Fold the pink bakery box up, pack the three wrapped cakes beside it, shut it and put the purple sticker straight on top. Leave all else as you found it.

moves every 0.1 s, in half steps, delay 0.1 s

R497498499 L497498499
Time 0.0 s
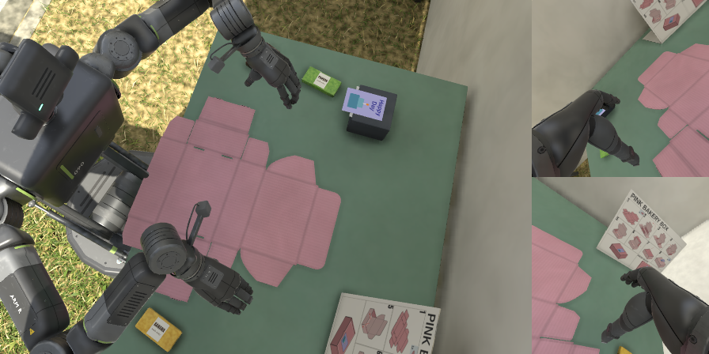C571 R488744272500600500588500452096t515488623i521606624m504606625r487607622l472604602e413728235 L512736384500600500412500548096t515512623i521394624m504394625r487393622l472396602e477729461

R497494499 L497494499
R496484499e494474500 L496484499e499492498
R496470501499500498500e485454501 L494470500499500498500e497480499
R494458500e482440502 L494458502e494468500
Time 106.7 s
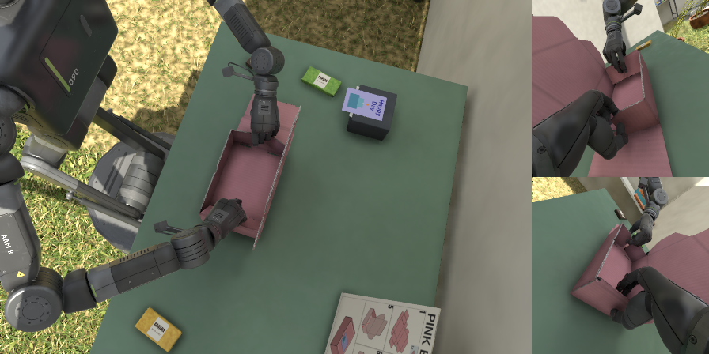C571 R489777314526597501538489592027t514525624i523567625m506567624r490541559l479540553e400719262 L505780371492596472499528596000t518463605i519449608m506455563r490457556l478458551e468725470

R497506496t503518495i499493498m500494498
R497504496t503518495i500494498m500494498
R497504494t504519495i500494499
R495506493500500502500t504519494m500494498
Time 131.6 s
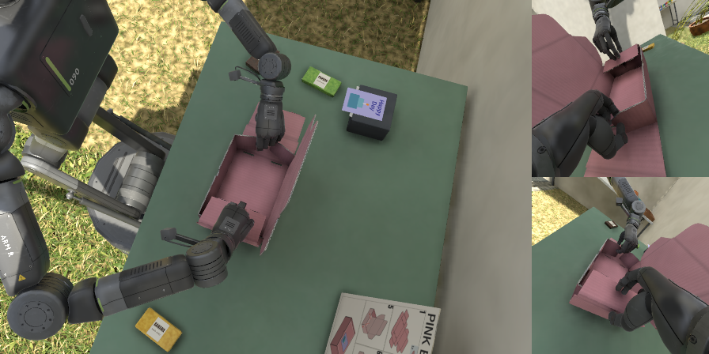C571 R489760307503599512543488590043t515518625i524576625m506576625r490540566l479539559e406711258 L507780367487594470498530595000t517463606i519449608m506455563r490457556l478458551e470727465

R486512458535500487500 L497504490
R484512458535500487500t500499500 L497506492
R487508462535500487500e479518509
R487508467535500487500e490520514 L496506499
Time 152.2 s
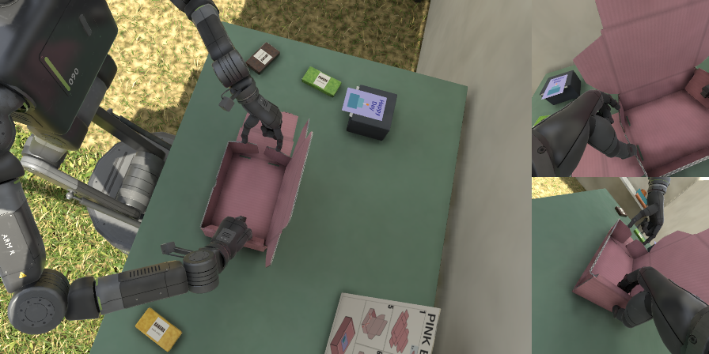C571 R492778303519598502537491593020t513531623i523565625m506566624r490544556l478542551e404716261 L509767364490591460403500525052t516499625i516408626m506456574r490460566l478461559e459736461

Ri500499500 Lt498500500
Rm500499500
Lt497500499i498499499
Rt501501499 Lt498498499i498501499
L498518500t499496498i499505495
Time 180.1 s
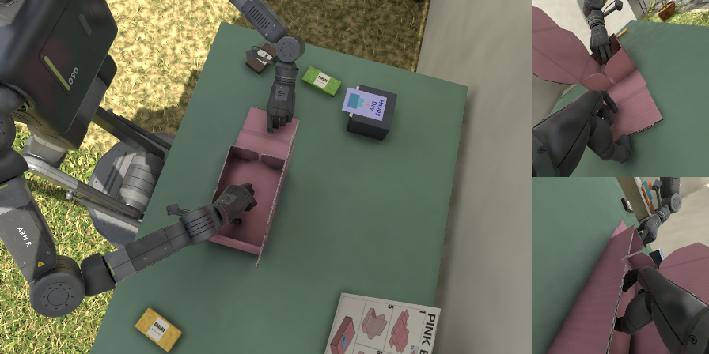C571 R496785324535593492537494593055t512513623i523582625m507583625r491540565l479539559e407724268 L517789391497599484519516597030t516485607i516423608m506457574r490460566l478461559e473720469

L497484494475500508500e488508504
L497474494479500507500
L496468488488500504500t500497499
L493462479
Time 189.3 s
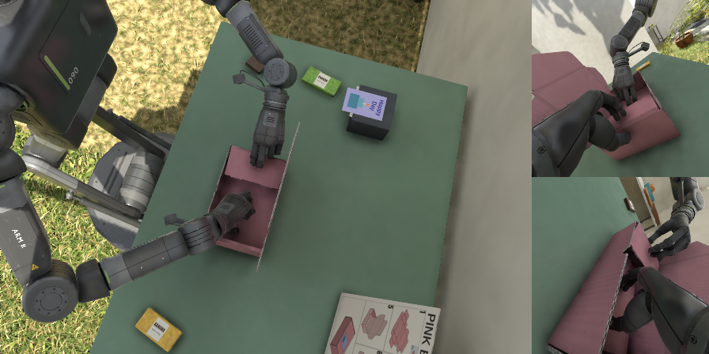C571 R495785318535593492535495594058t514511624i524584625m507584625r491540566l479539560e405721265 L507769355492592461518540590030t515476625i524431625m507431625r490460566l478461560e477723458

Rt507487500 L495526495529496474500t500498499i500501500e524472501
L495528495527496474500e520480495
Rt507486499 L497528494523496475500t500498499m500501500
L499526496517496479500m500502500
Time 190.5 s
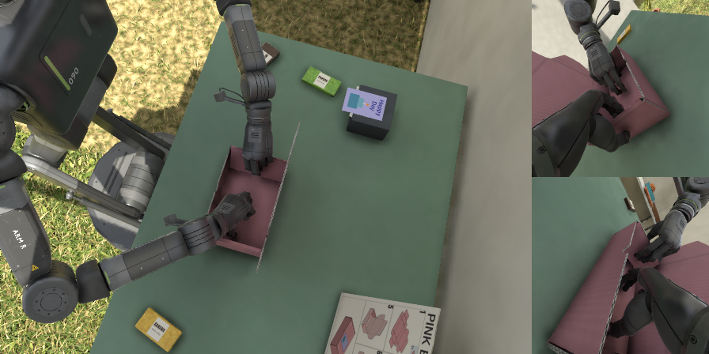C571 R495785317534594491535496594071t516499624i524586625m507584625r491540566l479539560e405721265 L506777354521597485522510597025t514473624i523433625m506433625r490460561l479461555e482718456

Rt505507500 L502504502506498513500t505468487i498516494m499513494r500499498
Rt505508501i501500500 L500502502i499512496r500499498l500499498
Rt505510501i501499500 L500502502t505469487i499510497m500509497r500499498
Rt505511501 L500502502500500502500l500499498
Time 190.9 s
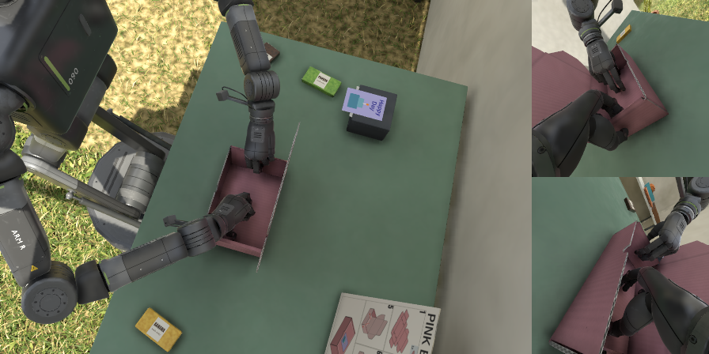C571 R495785317534594492535496594071t516500624i524587626m507584625r491540566l479539560e405721265 L506778356516598489520508598012t514467623i523441623m506440622r490457558l479460553e483717456

Rt504513501i500497500 L501502504r499500498
Rt504514500i500496500 L501502504i498510496l500499499
Rt504516500i500495500 L500504502l500499499
Rt504517500 L500506502m499510496
Rt504518500i501493500 Li499511496
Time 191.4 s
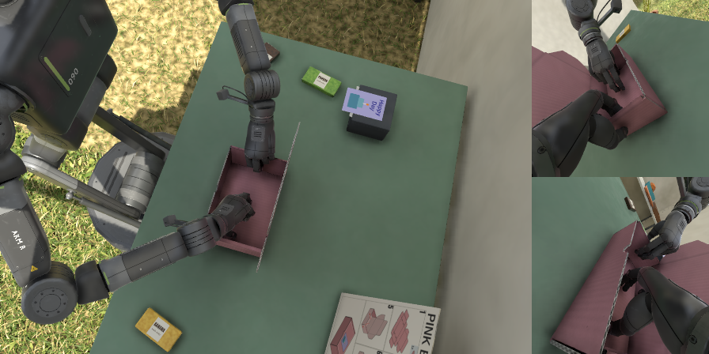C571 R494785317534594491535496593070t516502624i523589625m507584625r491540566l479539560e405721265 L507778356516598489521508598010t514465623i522441624m506440623r489457556l478458551e483717456

Rt504519500i501492500
Rt504519500i501491500 L500508502
Rt504518500i500490500
Rt505517499i500490500
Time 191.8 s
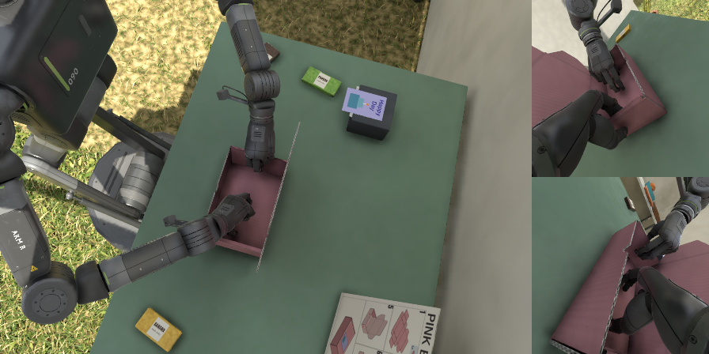C571 R495785317534594491535496593063t514508624i524588625m507584625r491540566l479539560e405721265 L507778356516598489521508598010t514465623i523441624m505440623r489457556l478458551e483717456

Ri500490500
Ri500490500
Rt506510500 L501506504496500503500
Rt506507500i500492500 L501504504488502500500
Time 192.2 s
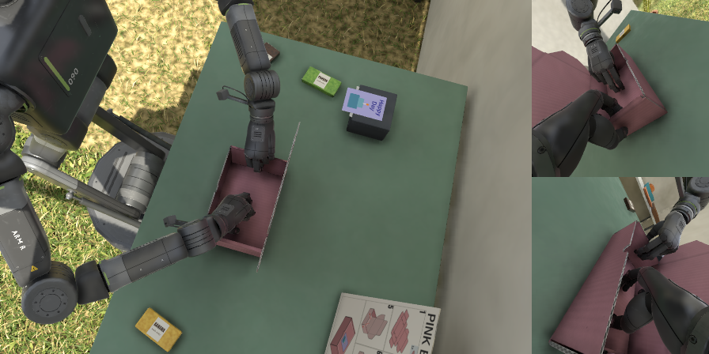C571 R495785317535593492535495593053t514516624i524584625m507584625r491540566l479539560e405721265 L507778356516598489521508598009t514465623i523441624m505440623r489457556l478458551e483717456

Rt506504500 L499502506482502499500
Rt506501501 L499500504478504499500
Rt506498501i500495500 L499498504478504501500t506470487i498515495m500513495
Rt506496501i501497500 L499498504477504505500
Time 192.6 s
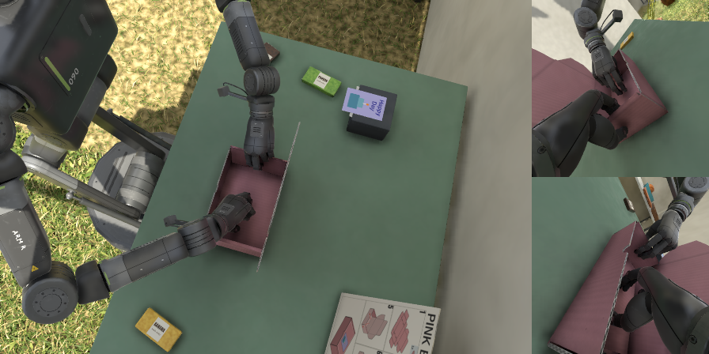C571 R495785317535594492535495593048t515519624i523581625m507584625r491540566l479539560e405721265 L507778356517596476524519595009t514465623i523440624m505440624r489457556l478458551e480718460

Rt506494501 L499498504477504507500
Rt506492501i501499500 L501498504475506508500
Rt506491501i500500501 Lt505471486i497516493m500514493
Rt506490501i500501501 L498498498500498502500
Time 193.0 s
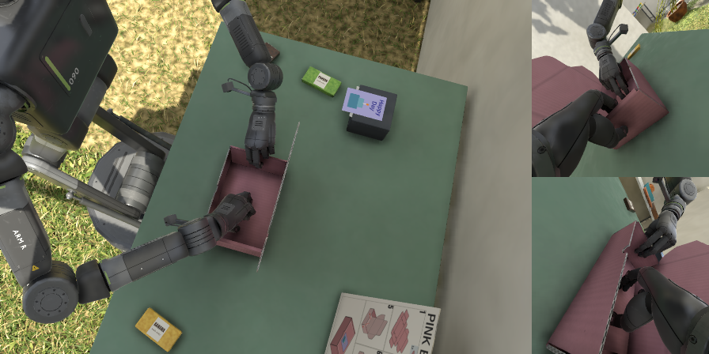C571 R495785318535593492535495594049t515518624i524580625m507584625r491540566l479539560e405721265 L507777357513591461526535590009t514463623i524440625m506439626r489457557l478458551e476722463

Rt506488501i500502501 L497500494514496498500
Rt506487501i501504501 L497500492520494495500e529470492
Rt506486501i501505501 L497502492523494495500
Rt506485500i501507500 L497504490529492494500
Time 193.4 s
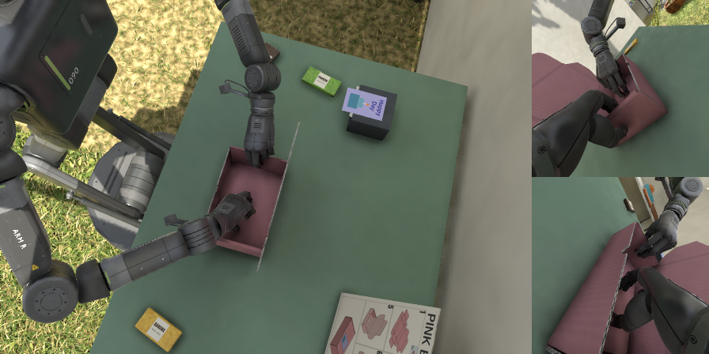C571 R495785318535593492535495594050t515516624i523578626m507584625r491540566l479539560e405721265 L507777357517594472524524594007t514463623i523441625m507440625r489457555l478458551e479719462

Rt506484500i501508500 L497508490535492493500
Rt506484500i501509500 L497510490537490491500
Ri501508500 L499512490535490491500
Rt507487500 L499514490533492491500i499511495m499510495
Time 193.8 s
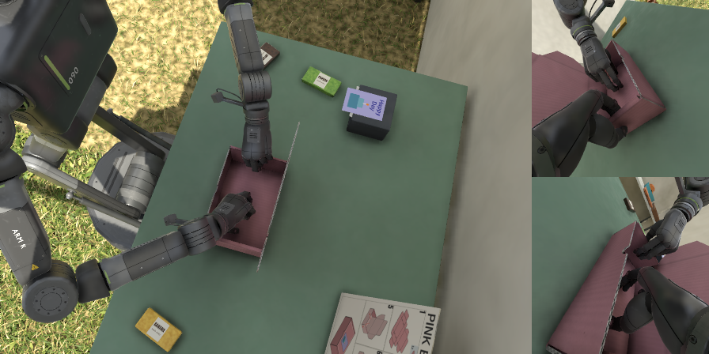C571 R495785318535593492535495594059t515510624i524583626m507584625r491540566l479539560e405721265 L506778356525597496519499598004t514463623i522444623m506443623r489457556l478458551e484716456

Rt507488500i501505500 L501514492527492494500
L501514496518494497500
Rt507496500i501501500 L502514498510498499500t506470485i499508497m499507497
Rt508500500i501500500
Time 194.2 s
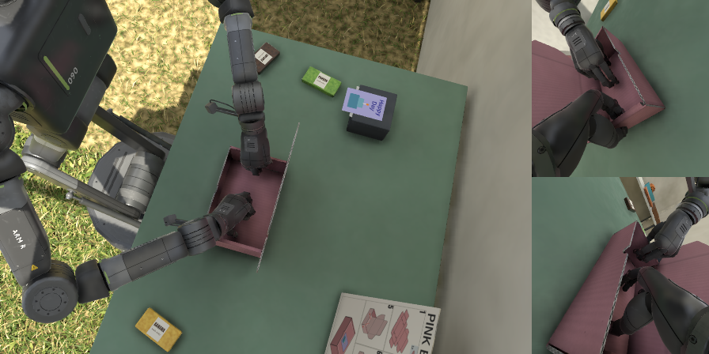C571 R495785317535593491535496594071t514500624i523588625m507584625r491540566l479539560e405721265 L506778356529595512514483598003t513464623i523446622m506444622r489457556l478458551e486715448

Rt508503500i501499500 L502514500
Rt508505500i501498500
Rt508507500i501497500
Rt508509500 L502514500499500504500
Rt508511500i501495500 L502514502489504510500
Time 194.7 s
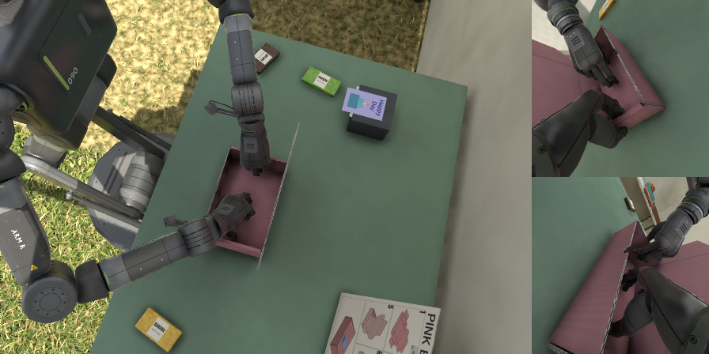C571 R495785317535593491535496594072t514500624i524589625m507584625r491540566l479539560e405721265 L506778356529595513514483597004t513464623i523446622m505444622r489457556l478458551e486715448

Rt508512500i501493500 L503516504480506517500
Rt508513500 L503518504477506523500t505471486i498509497m500510496
Rt508514500i501491501 L505520505480504527500
Rt507514500i501490501 L507524505488502528500
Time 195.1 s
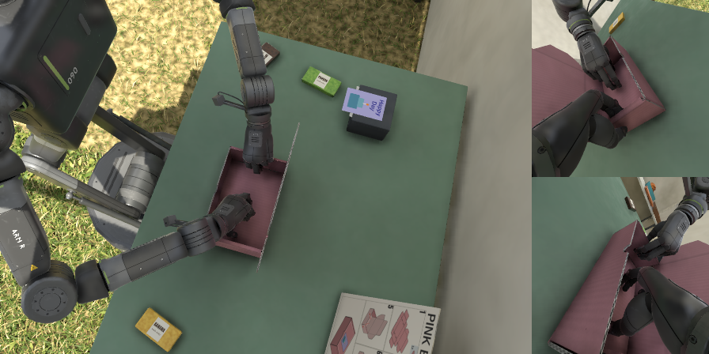C571 R495785317535593491535496593068t515503624i524589625m507584625r491540566l479539560e405721265 L506778356518598498519498598003t513464623i523446623m505445622r489457555l478458551e485715452

Rt507514500i501490501 L507526505498500529500
Rt507514500 L509530507504498530500
Rt507513500i501491500 L511532507506498527500
L511532509505498522500r500500501e502504484
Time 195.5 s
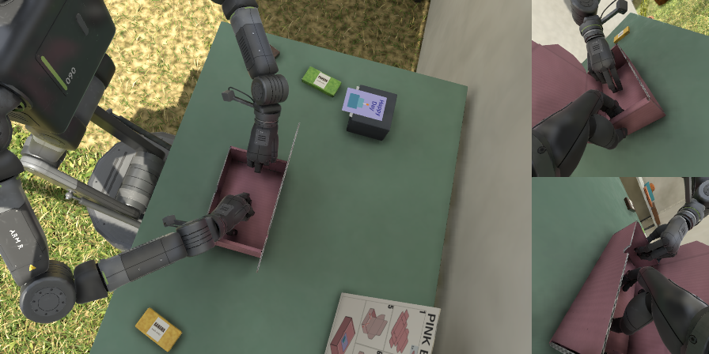C571 R494785317535593491535495593058t516511624i524584626m507584625r491540566l479539560e405721265 L506778355504600496521503598004t512466623i523448623m505447622r489457554l478458550e486715451

Rt506508501 L509532509502496516500m500506496
Rt505505501i501496500
Rt504502501i500497500
Rt504500501i500498500
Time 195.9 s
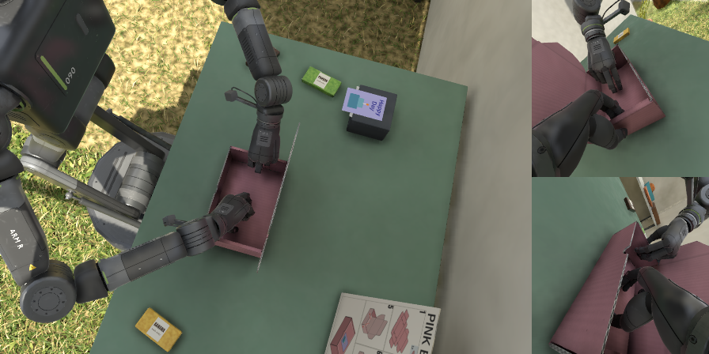C571 R494785317535593491535496593050t517517624i524580625m507584625r491540566l479539560e405721265 L506778355501600497521503598004t512467623i523449622m505447622r490457554l478458550e487714449

Rt504498501i500499500 L510534511
Rt504496501i501500500 L510534515
Rt504494501i501501500 L511536519
Rt504493500i501502500 L511544521502494516500
Rt504491500i501503500 L511546521
Rt503489500 L511546523
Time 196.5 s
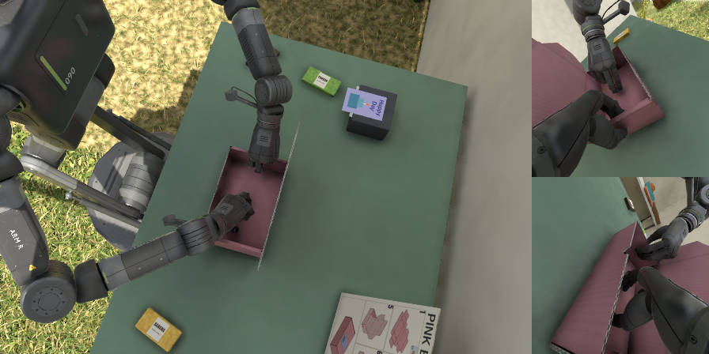C571 R494785317535593491536496593050t516517624i524581625m507584625r491540566l479539560e406721266 L506778355501600497521503598004t512467623i523449623m505447622r490456554l478458550e487714449

Rt503488501i501504500
Rt503487501i501505500
Rt503486501i501506500
Rt504485500
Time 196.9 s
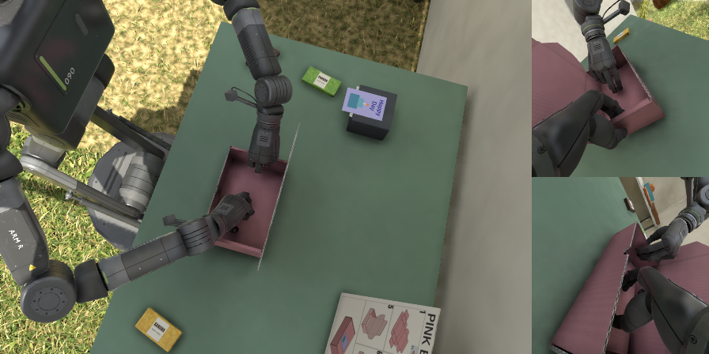C571 R494785317535593492535495593052t515516624i524582625m507584625r491540566l479539560e406722266 L506778355501600497521503598004t512466623i523448623m505447622r490456554l478458551e487714449

Rt504484500 L509536521497494505500
Rt504483500i500503500 L507524519490494489500
Rt504483500 L503514518485496482500
Rt504483500 L498504514483498480500
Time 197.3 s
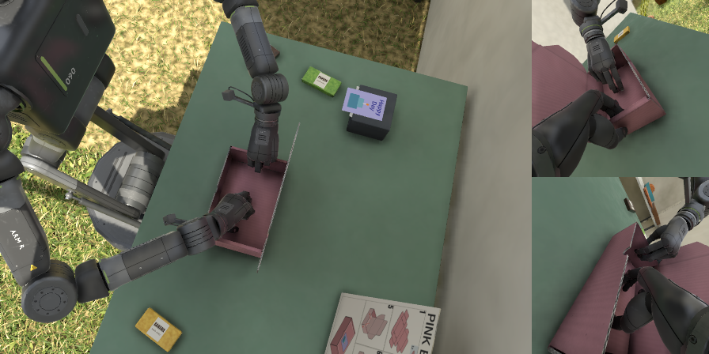C571 R495785318534594492535495593056t516514624i524585625m507584625r491540566l479539560e406722266 L507778356509599494521504598004t513465623i523447623m506445622r489456556l478458551e486714453

Rt503483500i499499500 L499502510486498486500m500510494
Ri499498500 Lt506474488i497512495m500513493
hold
Rt502485499i500498500
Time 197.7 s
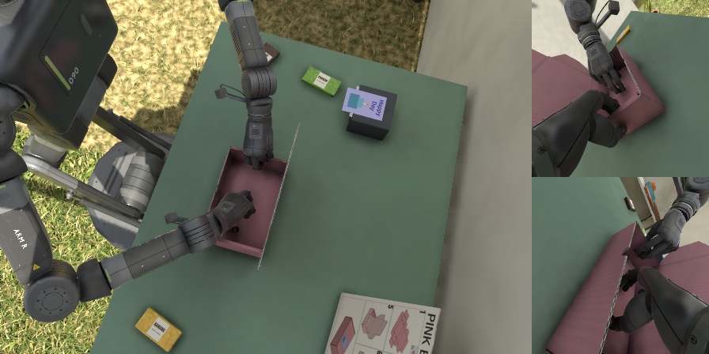C571 R495785318534594491535496593060t516511624i524586625m507584625r491540566l479539560e406722266 L507778357520597485521510597003t513461622i524444624m507442624r490456556l478458551e483716458

hold
L503508504507498507500
Rt504493500i501497501 L505518503512498512500
Rt505496500 L507524505515498518500
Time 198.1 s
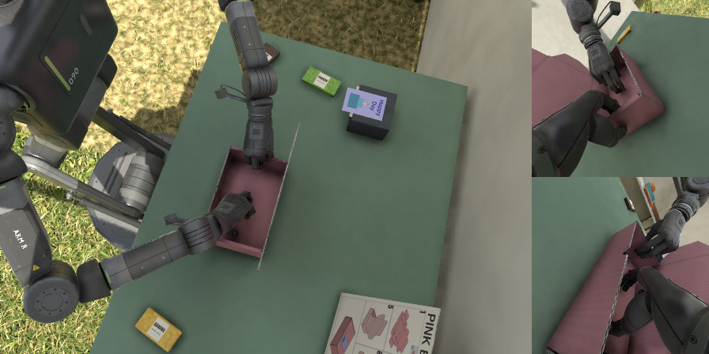C571 R495785318534594491535496594068t514503624i523587625m507584625r491540566l479539560e405722265 L506778357518597486521510597003t513461623i523444624m508442624r490456555l478458551e483716458

Rt505499500i501495500 L509528507513498522500t506471486i497515494m497516492
Rt506501500i501494500 L509532509514498528500t506469485i497514495m498514494
Rt506503501 L512536510513498533500
Rt507505501i502493500 L514536512510498527500
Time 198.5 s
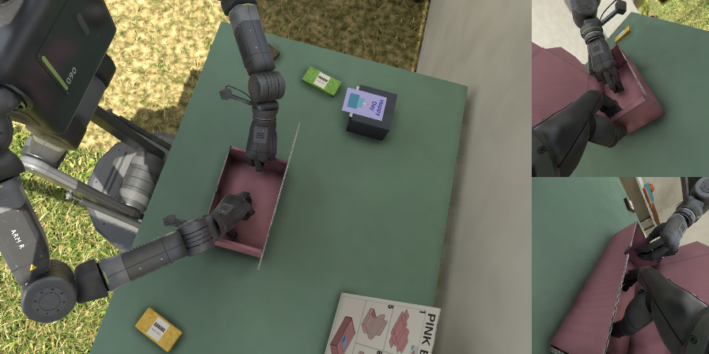C571 R494785317535593492535495593070t513501624i523587625m507584625r491540566l479539560e405722266 L506778356507600493520505598003t511463623i522446624m503444624r490457553l478458550e486715453

Rt507506501
Rt507507501i502492500
Rt507509500
Rt508510500i501492500 Lt505473489i499510496m498510495
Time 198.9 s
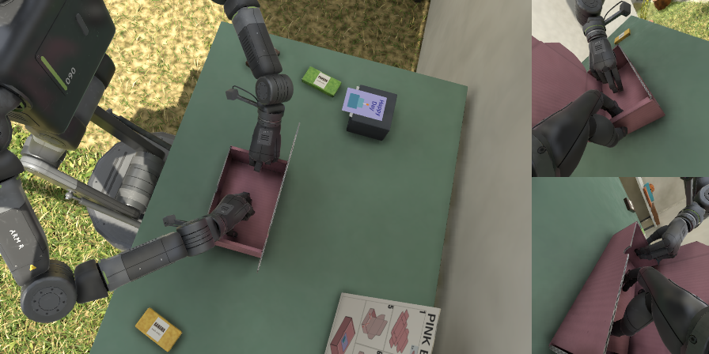C571 R494785317535593492535495593068t514502624i524587625m507584625r491540566l479539560e405722266 L506778356501600496521504598003t513464624i522446624m508445624r490457554l478458550e487714450

Rt508511500i501491500 L508530513503496510500t502489496i500504498m499504498r500500501
Rt508512500 L505522509503496508500t500501500i500499500m500499500r500500501
Rt508513500i500490500 L505512507501496506500t500501500m500499500r500500501
Rt508514500i500489500 L503500506500496502500t500501500i499498500m500498500r500500501
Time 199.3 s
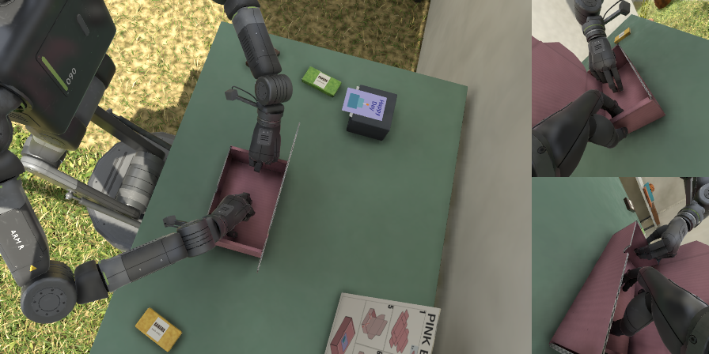C571 R495785317535593492535495593067t514504624i525587625m507584625r491540566l479539560e405721265 L506778356502600496520503598007t512466624i522445624m508444624r490457554l478458550e487714450

Rt507514500 L503490504500496500500t500502500i499498500m500498500r499500500e503490510
Rt507514501i499489500 L502480500498498500500t500505500i500495500m500495500r500501500l500500501e507486509
Rt507514501 L502474500t501509500i501488500m500489500r500503503l501502503
Ri499491500 L500476500t502509500i502487500m500488500r500501505l501502505
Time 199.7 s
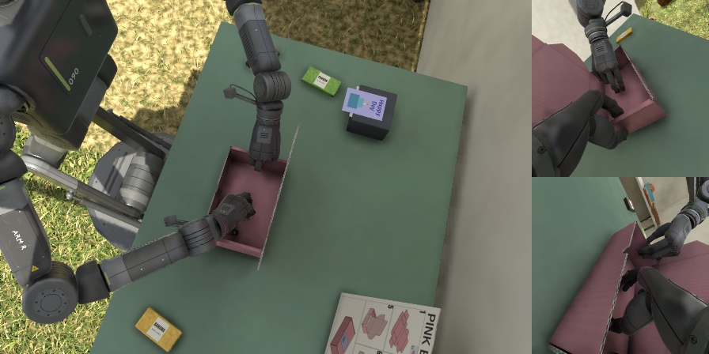C571 R495785317534594492535495594059t516509624i524582625m507584625r491540566l479539560e405721265 L507775356503600496519504598015t512470624i522441625m508439624r490457555l478458551e487712452

L502484498i502491501m500492501r500501508l501501503
Rt506506500i500497500 Li501497501m498498501r500501506l501502503
Rt505502500i500498500 Lr500500504l501501504
Rt505501500i500499500 Lt501500500r500500502
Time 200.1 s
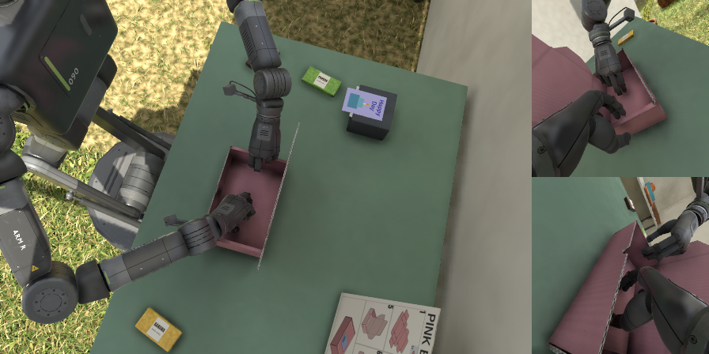C571 R495785317534593491535496593050t516516624i523579625m507584625r491540566l479539560e405721265 L506772356502600495518504598032t514477624i524429626m507430625r490460563l479461556e488711453

Rt505500500i500500501 Lr500500502l500499503
Rt505498500i500502500 Lr500500502
Rt505497501i501503500
Rt505496501i501504500 Lr500500501
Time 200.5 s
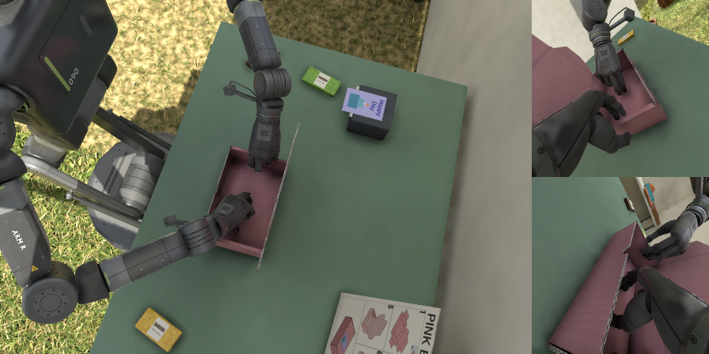C571 R495785317535593492535495594051t516516624i523579625m507584625r491540566l479539560e405721265 L506772356502600495518504598032t515477624i524430626m506430625r490459565l478461560e488711453

Rt505495501i501505500
Rt505493501i501506500
Rt505492501
Rt505491501i501506501
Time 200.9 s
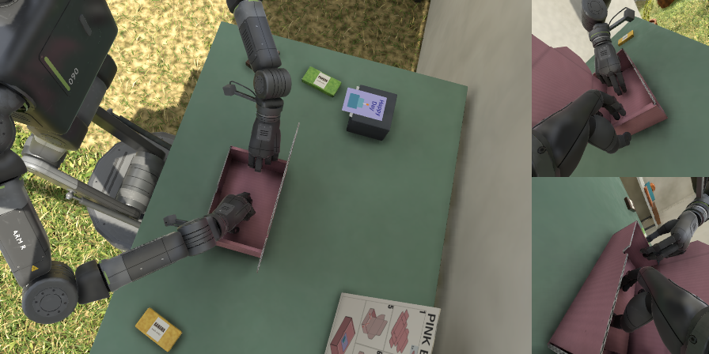C571 R495785317534593491535496593052t516516624i523581625m507584625r491540566l479539560e405721265 L506772356502600495518504598032t515477624i524430626m506430625r490459566l478461560e488711453

Rt505490501i501505501 L502496500t500499501i500503500m500503500
Rt505489500 L502466500502502500500t500496501i500506500m500505500
Rt505488500i502506500 L506432503500502500500t500496500i500506500m500505500
Rt505487500i502506500 L512436529488502504500t500494500i500506500m500505500
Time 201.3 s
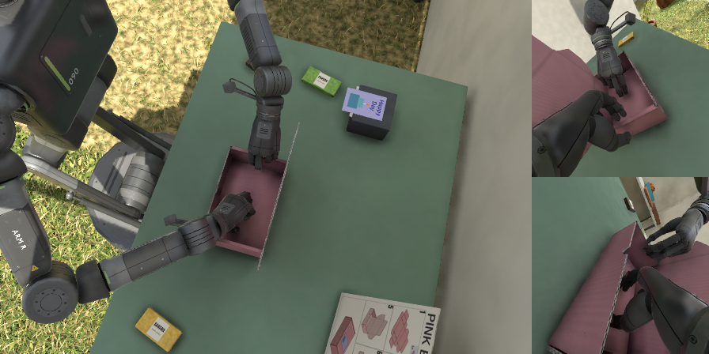C571 R495785317535593492535495594054t516515624i523582626m507584625r491540566l479539560e405721265 L506767356502600496519504598026t515475625i524434626m506434625r490459566l478461560e488710454

Rt505486500 L520462558477502509500t500494500i500506500m500505500
Ri501505499 L532476572471504512500i500506500m500505500
Rt505485500 L548476568469504512500t500495500i500506500m500505500
Rt505485500 L565472562471504512500t500495500i500506500m500505500
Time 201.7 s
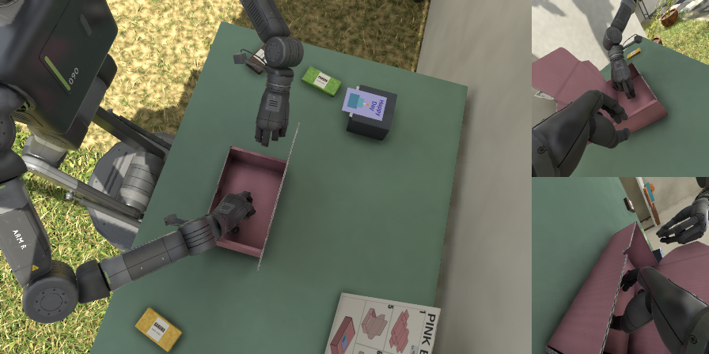C571 R495785318535593492535495594057t515513624i524587625m507584625r491540566l479539560e405722265 L511758368496598479521521596013t515469625i524441626m506440626r490459566l478461560e485708465

Rt505485500i500501500 L576472550473504512500t500495500i500507500m500506500
L584480521473504510500t500495500i500506500m500506500
Rt505485500i500499501 L584492492475504510500t500494500i500504499m500506500
L553496472485502506500t500494500e526504440
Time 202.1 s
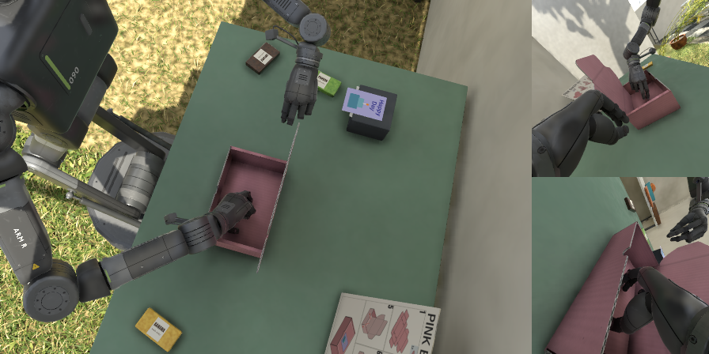C571 R495785318534593491535496594063t514509624i524588625m507584625r491540566l479539560e405722265 L527753376488591459521542588000t515463625i524448626m506447626r490459566l478461560e483710466

Ri500498500 L515498466t500496499i500502499m500502499
Ri500497500 L496500468t500494497i500501499m500503498r500500498l501500498
Rt507494499i500496500 L492502475t500496498i500499500m500502499
Rt507498500i500495501 L482500488499500496500t501495499i500499500r500500498
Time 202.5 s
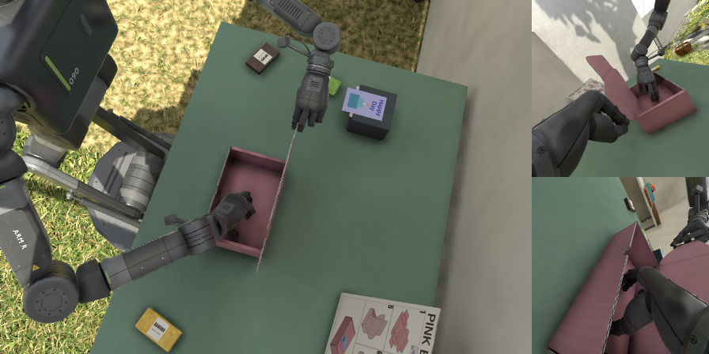C571 R495785318534594492535496594070t514501624i524589625m507584625r491540566l479539560e405722265 L531753370486588455520547586000t514460624i523453625m506450625r490459565l479461559e486711457

Rt507501500i500494500 L469500498499500492500t501494499i500499500r500500498l500500498
Rt507503501i500493501 L462500503499500490500r500499498
Rt507505501 L458498502496500488500t501496498
Rt507506501i499491500 L459500498496500488500t501496499
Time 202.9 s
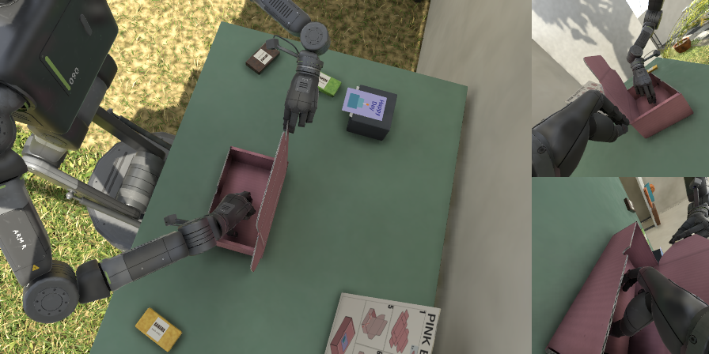C571 R495785318534594492535495594071t514500624i524588625m507584625r491540566l479539560e405721265 L525753369491589454523546586000t514460625i523452625m506451625r490459562l479461557e484713462

Rt507508501 L462500491496500488500r500500501
Rt507510501i499490500 L468498484496500488500t501494498r500501500
Rt507511501 L471498478498500486500t501495499e492498515
Rt507512500i500491500 L475496469502498484500
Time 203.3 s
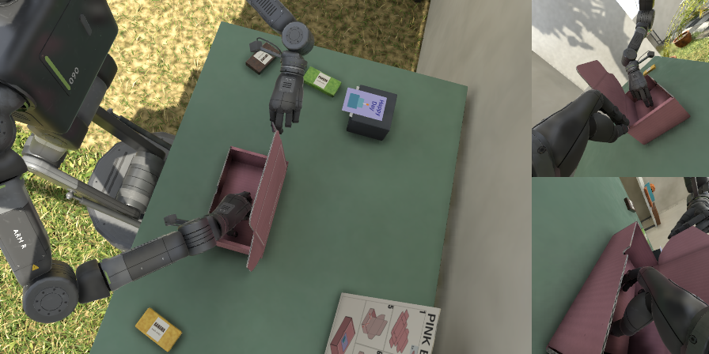C571 R495785318534594492535496594069t514501624i523586625m507584625r491540566l479539560e405721265 L518753368499588452527546584000t514461625i523453625m506451625r490459562l479461556e479714468

Rt508514500 L485492464503496479500
Rt508515500i501490500 L490486461503494475500r500500501
Rt508516500 L496478460502492473500t501496499l500500501
Rt507517500i501490500 L494472460502492469500i501498501
